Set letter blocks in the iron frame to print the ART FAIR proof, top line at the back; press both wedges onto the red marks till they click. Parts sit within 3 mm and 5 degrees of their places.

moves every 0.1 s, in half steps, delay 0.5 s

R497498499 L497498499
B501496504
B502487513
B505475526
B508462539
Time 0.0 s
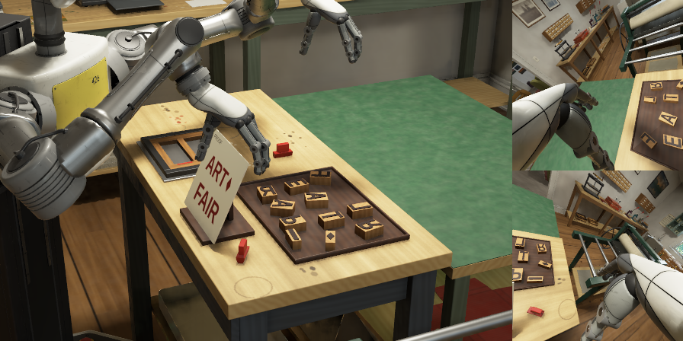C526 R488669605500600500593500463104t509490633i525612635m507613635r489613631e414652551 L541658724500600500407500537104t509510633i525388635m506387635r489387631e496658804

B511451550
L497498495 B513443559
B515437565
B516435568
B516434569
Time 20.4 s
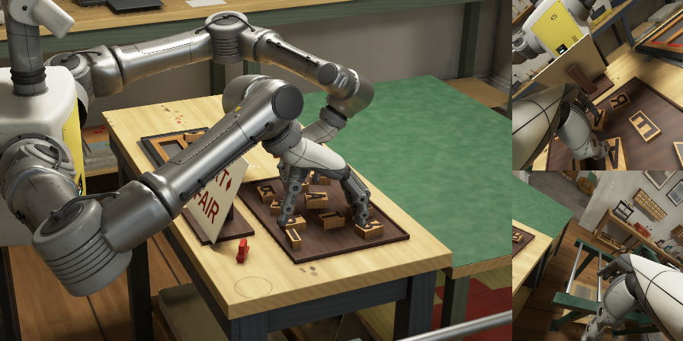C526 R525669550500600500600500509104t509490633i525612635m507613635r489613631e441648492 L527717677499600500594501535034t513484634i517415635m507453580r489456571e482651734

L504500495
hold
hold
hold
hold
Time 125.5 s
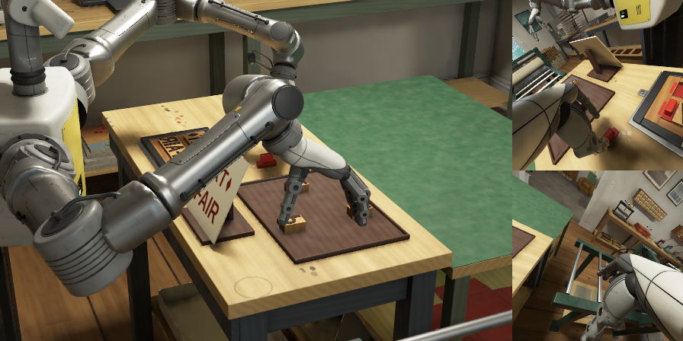C526 R525669551500600500600500509104t509490633i525612635m507613635r489613631e441648492 L506715734487599502514500599025t514478634i516420635m507453580r489457571e440639776

L496500502495562496500
L496500502496548497500e525504482
L496500502497532499500
L497498499499518498500
L497498499500508500500
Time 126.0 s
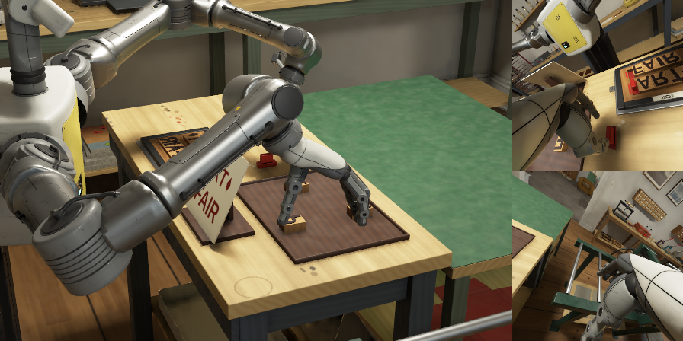C526 R525669551500600500600500509104t509490633i525612635m507613635r489613631e441648492 L506715734497600503573500568025t514478634i516420635m507453580r489457571e450641771

hold
L498500501
hold
hold
hold
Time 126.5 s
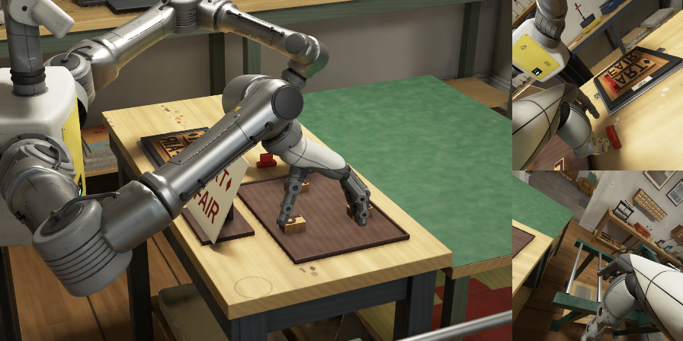C526 R525669551500600500600500509104t509490633i525612635m507613635r489613631e441648492 L506715734500600500593500537025t514478634i516420635m507453580r489457571e453642769

L496498502
hold
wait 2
L498514501500502500500
L498528501500506500500
L498538501500506500500
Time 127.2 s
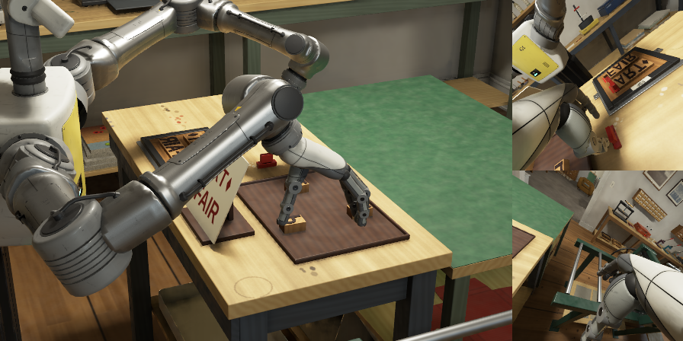C526 R525669551500600500600500509104t509490633i525612635m507613635r489613631e441648492 L506715735500600500593500536025t514478634i516420635m507453580r489457571e453642768

L500540500500504500500
L498538501
L498534501499502498500
L498524501e509508495
L497514499
L497504499
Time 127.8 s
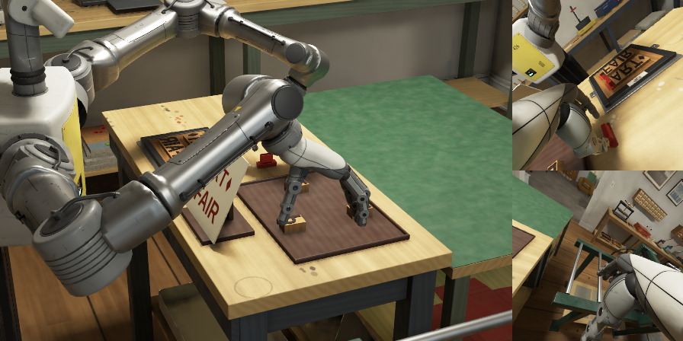C526 R525669551500600500600500509104t509490633i525612635m507613635r489613631e441648492 L506721735500600500595500533025t514478634i516420635m507453580r489457571e455645768

hold
hold
hold
Lt501497500i500504500
Lt501494500i500507500
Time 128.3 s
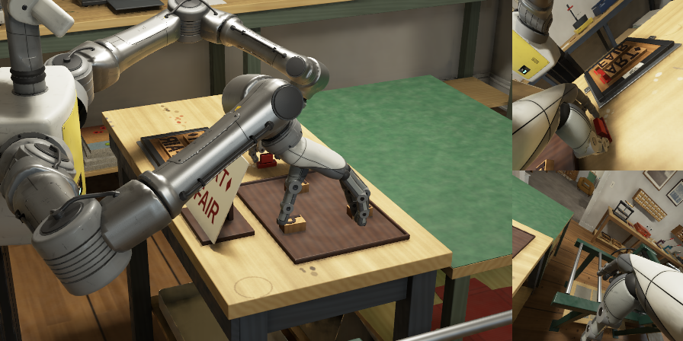C526 R525669551500600500600500509104t509490633i525612635m507613635r489613631e441648492 L506728734500600500595500532025t514478634i516420635m507453580r489457571e456648768

Lt501491501i500510500
Lt501490501i500511500
Lt500496500i500507500
L498500501t501488496i502514496m500500498r500500499
Lt502475490i504526489m500500496r500500497
Lt504464485i507535484
L496492500t504464486i506533485m500500497r500500497
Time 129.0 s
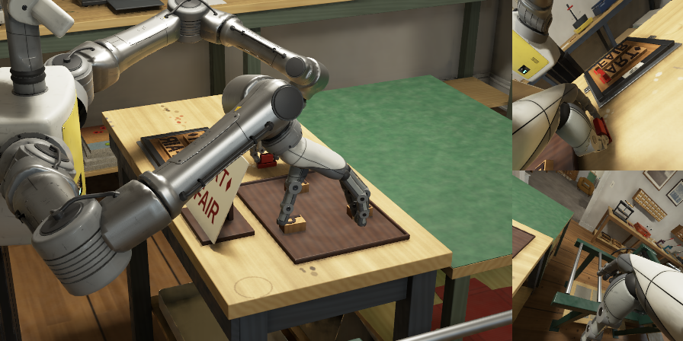C526 R525669551500600500600500509104t509490633i525612635m507613635r489613631e441648492 L506728735500600500595500532016t515472635i516427636m507453580r489457571e456648768

L494478501t504463486i507534485m500500497r500500497
L482458501t504463486m500500497r500500497
L465438498502498499500t504463485m500500497r500500497
L440434498501498497500t504463485m500500497r500499497
L416448500501498497500t504463485m500500497r500499497e432462534
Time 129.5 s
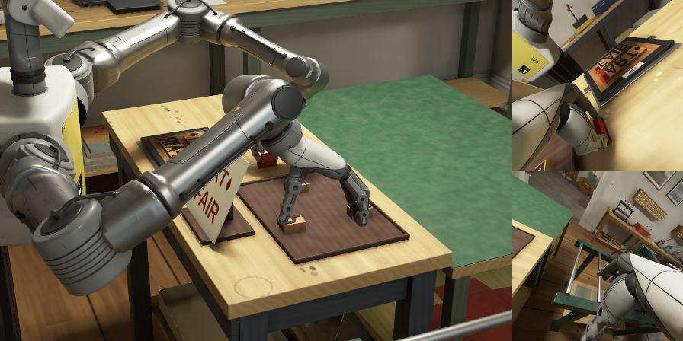C526 R525669551500600500600500509104t509490633i525612635m507613635r489613631e441648492 L506728735500600500595500532014t515472634i516430635m507453577r489457569e456648768

L398470500501496497500t504463485m500500497r500499497e421470538
L388488499501496497500t504463485m500500497e414480539
L384496499501496497500t504463485r500499498e410488539
L381498498501496497500t504463485m499499498e407490534
L385500498499496498500t504463485r500498499e410492528
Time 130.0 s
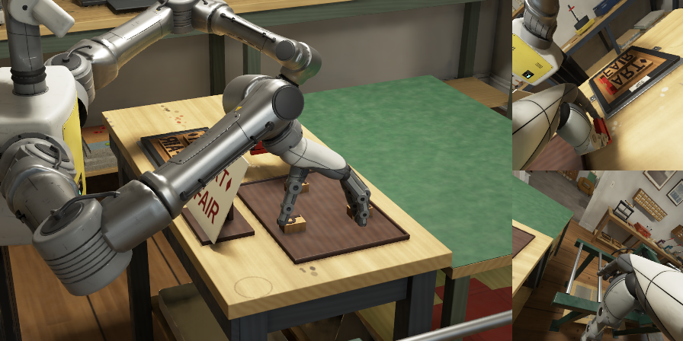C526 R525669551500600500600500509104t509490633i525612635m507613635r489613631e441648492 L500717734501600500595498532014t515471634i516430635m507453573r489456564e449642772

L397502499499496498500t504463485
L418508499t504463485
L440518498500498500500t504463485
L463524499t504463485
L482524501t504463485
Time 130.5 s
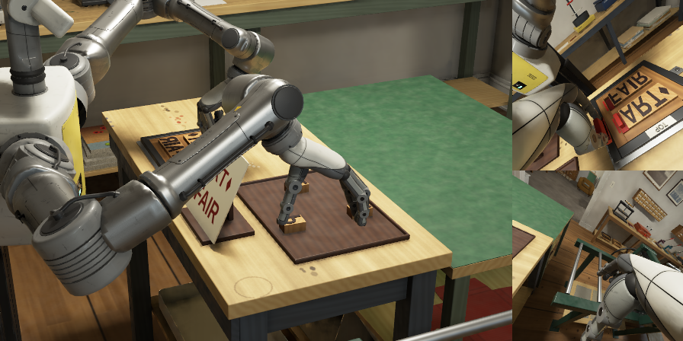C526 R525669551500600500600500509104t509490633i525612635m507613635r489613631e441648492 L472713734506600502593494535014t515471634i516430635m507452569r489455561e425636782

L494516501t503463485
L497506499t503463485
Lt503463485
Lt503463485
Lt503463485
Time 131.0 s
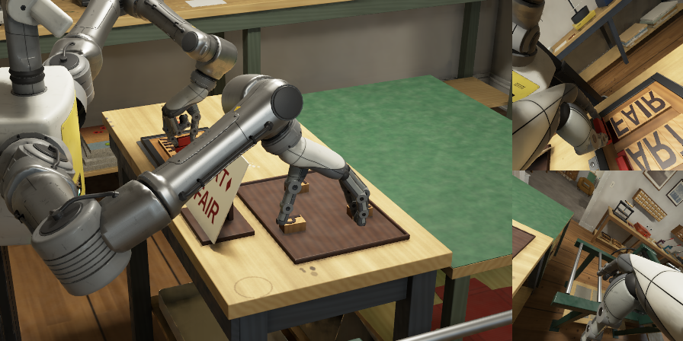C526 R525669551500600500600500509104t509490633i525612635m507613635r489613631e441648492 L454717734508600503593492537014t515471634i516430635m507452568r489453560e410636786

L498504501t503463485
L498512501t503463485
L498518501502502499500t503463485
L498516501t503463485
L497512499t503463485
L497510499t503463485
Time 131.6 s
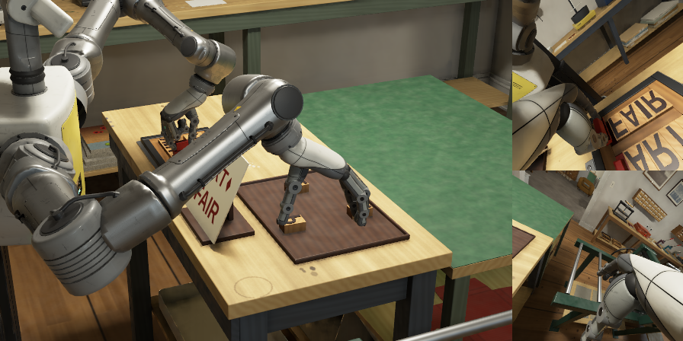C526 R525669551500600500600500509104t509490633i525612635m507613635r489613631e441648492 L453719734507600503593492537014t515471634i516430635m507452568r489453560e410637786

L496506500t503463485
L496504500t503463485
L495504498t503463485
L496506500t503463485
L498506501498500505500t503463485
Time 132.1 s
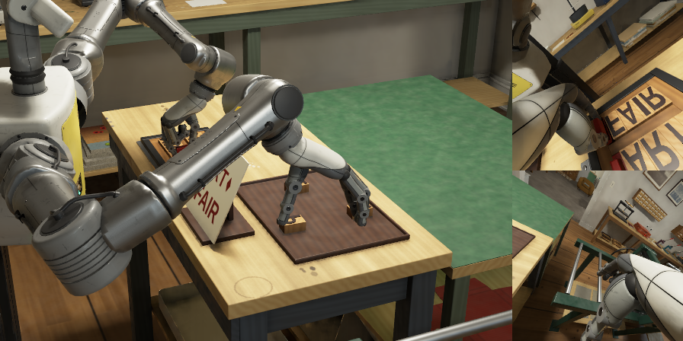C526 R525669551500600500600500509104t509490633i525612635m507613635r489613631e441648492 L453723734507600503593492536014t515471634i516430635m507452568r489453560e411638786

L504508503495500512500t503464485
L504512503495500512500t503464485
L502512504497500506500t503463485
L501512502499500503500t503464486
L498514501t503464486
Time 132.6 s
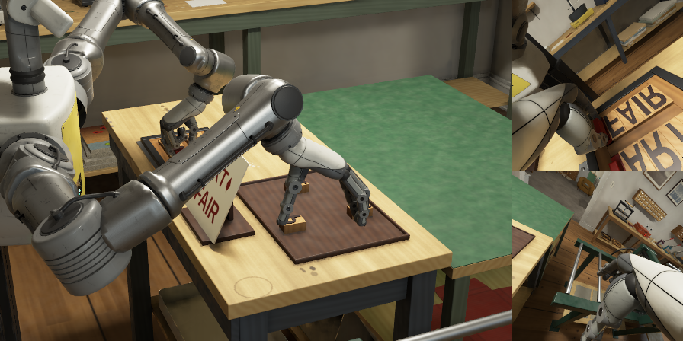C526 R525669551500600500600500509104t509490633i525612635m507613635r489613631e441648492 L453725734507600503593492536014t515471634i516430635m507452568r489453560e411639786

L498518501t503464486
L499522503t504464485i507535484
L499524503t504464486
Lt504464486
L499524503t504464486
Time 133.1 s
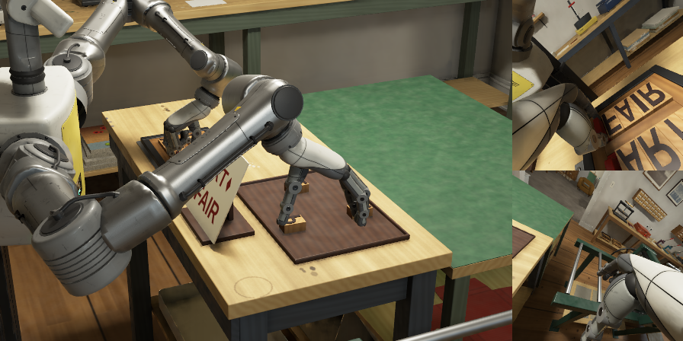C526 R525669551500600500600500509104t509490633i525612635m507613635r489613631e441648492 L453727734500600501593500536014t515471634i516430635m507452568r489453560e416640786

Lt504464486
Lt504464486
L499520503t504464486
L498514501t504464486
L498506501t504464486
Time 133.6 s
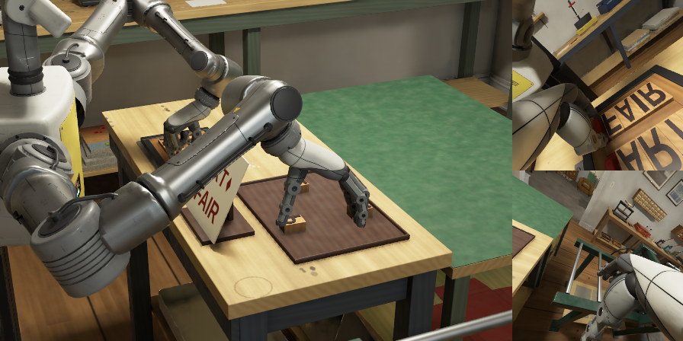C526 R524669550500600500600500509104t509490633i525612635m507613635r489613631e441648492 L453727734500600501593500537014t515472634i516430635m507452568r489453560e416641786

L498500501t504463486
L498494501t504464486
L496492502t504464486
L498492501t504464486
L498492501t504464486
Lt504464486
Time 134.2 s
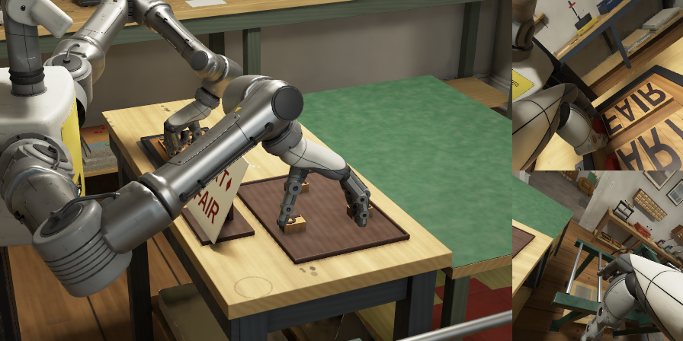C526 R525669551500600500600500509104t509490633i525612635m507613635r489613631e441648492 L453727734500600500593500537014t515471634i516430635m507452568r489453560e416641786

Lt504464486
Lt504464486
Lt504464486
Lt504464486
Lt502481495i503519494
Lt500499500i500501500
Lt500501500i500499500
hold
Lt500500499i500500499
Lt500501500
Lt499504500i500496500m500500501
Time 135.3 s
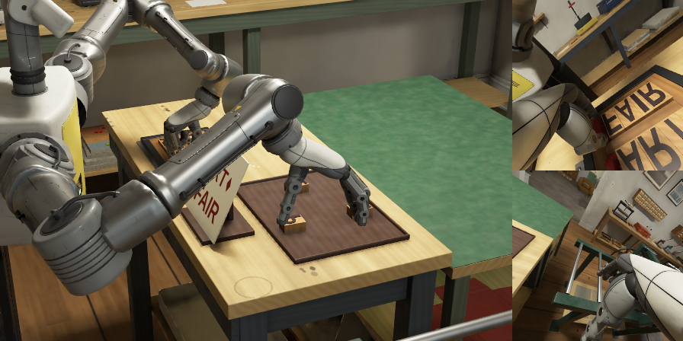C526 R525669551500600500600500509104t509490633i525612635m507613635r489613631e441648492 L453727734500600500593500536015t515472634i516430635m507452568r489453560e416640786

Lt499507500i501491500m500500502r500502505
Li500490500m500502508r500503507
Lt499503500i500495500m500502508r500503507
Lm500501508r500501506
Lm500500505
L497492499r500500503
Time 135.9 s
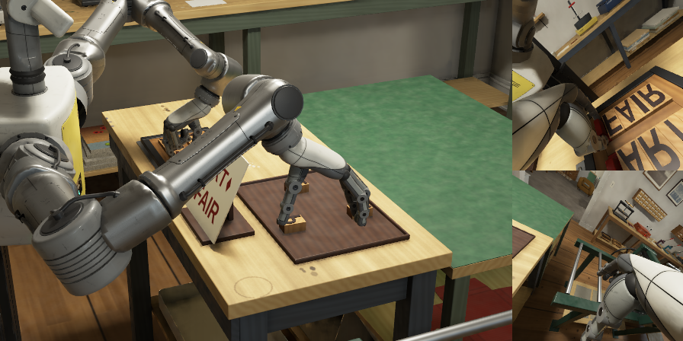C526 R525669551500600500600500509104t509490633i525612635m507613635r489613631e441648492 L454726734500600501593500536021t514476634i516425635m507452568r489453560e415640786

L497480499
L498460501m500499501
L501434502e485478497
L507414508e483470493
L515400515
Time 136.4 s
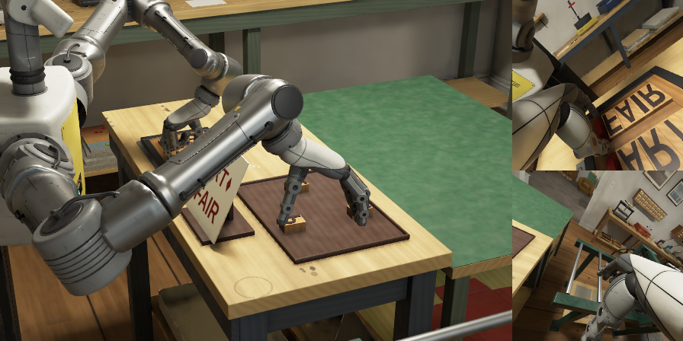C526 R525669551500600500600500509104t509490633i525612635m507613635r489613631e441648492 L454726734500600501593500536028t513480634i516418635m507454578r489456570e415640786

L522404520
L526418522
L523444522
L518468517
L510486510
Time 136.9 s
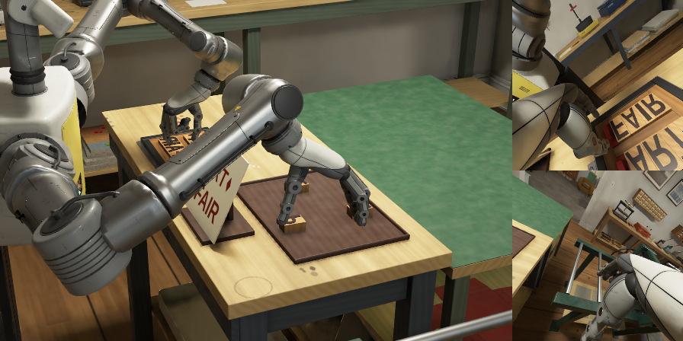C526 R525669551500600500600500509104t509490633i525612635m507613635r489613631e441648492 L454713735501600501593499536028t514480634i516418635m507453580r489457571e411636786

hold
L498498501500500500500
hold
hold
hold
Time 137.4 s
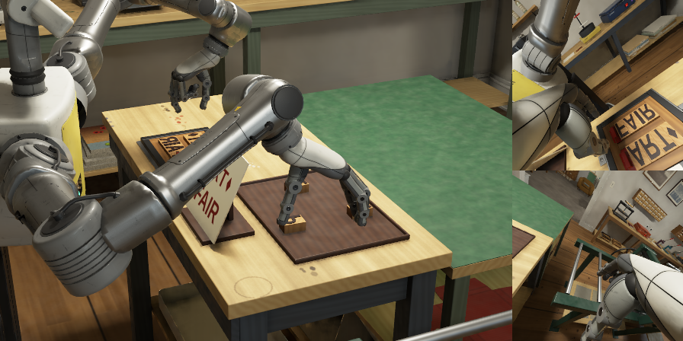C526 R525669551500600500600500509104t509490633i525612635m507613635r489613631e441648492 L460696740500600500593500536028t514480634i516418635m507453580r489457571e410632785

hold
hold
hold
hold
hold
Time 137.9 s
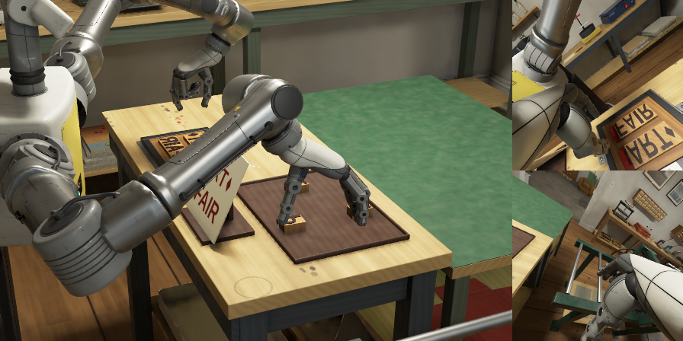C526 R525669551500600500600500509104t509490633i525612635m507613635r489613631e441648492 L460695740500600500593500536028t514480634i516418635m507453580r489457571e410632785

hold
hold
hold
hold
hold
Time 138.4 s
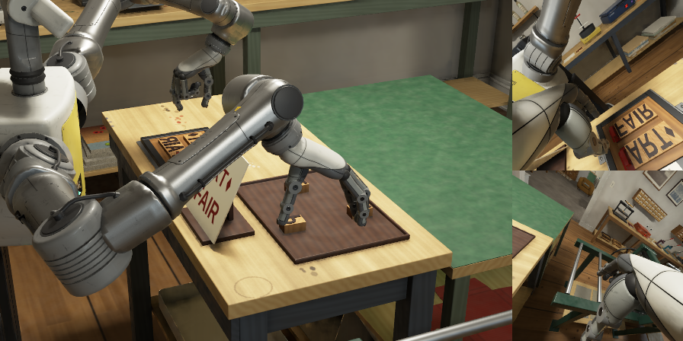C526 R525669551500600500600500509104t509490633i525612635m507613635r489613631e441648492 L460695740500600500593500536028t514480634i516418635m507453580r489457571e410632785

done
